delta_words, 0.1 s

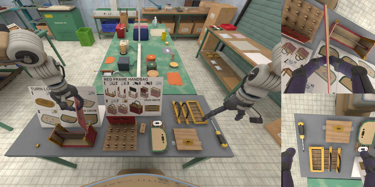R 361 432 238, 0 100 0, -100 0 0, 126, tips 0 -74 146, 0 74 147. L -311 438 294, 0 100 0, -88 0 -48, 0, tips 0 7 145, 0 -7 146. Base. Head 0 48. Camera 735, 0 74 67, 100 0 0

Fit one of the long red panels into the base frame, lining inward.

R right 0t500500500i500500500 L left 15 up 2 near 1 ccw 10t500483491i500525485 B500500500
